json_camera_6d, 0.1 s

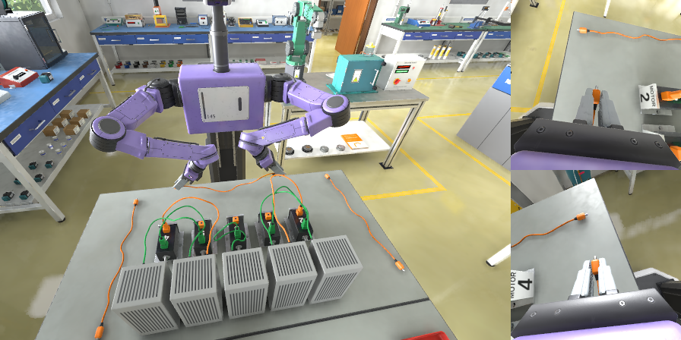R -333 64 994, -69 61 40, -6 -59 80, 15. L 109 7 1008, 63 56 53, 10 62 -78, 15. Base. Camera 787, 2 -75 -66
{"right": {"position": [-0.333, 0.064, 0.994], "rotation": [-0.723, -0.531, -0.442, -0.059, -0.591, 0.805], "gripper": 0.015}, "left": {"position": [0.109, 0.007, 1.008], "rotation": [0.768, -0.543, -0.340, 0.095, 0.622, -0.778], "gripper": 0.015}, "base": [0.000, 0.000, 0.000]}

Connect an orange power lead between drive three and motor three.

{"right": {"position": [-0.310, 0.047, 0.969], "rotation": [-0.780, -0.541, -0.314, 0.030, -0.533, 0.845], "gripper": 0.000}, "left": {"position": [0.107, -0.007, 0.930], "rotation": [0.824, -0.474, -0.311, 0.017, 0.568, -0.823], "gripper": 0.000}, "base": [0.000, 0.000, 0.000]}
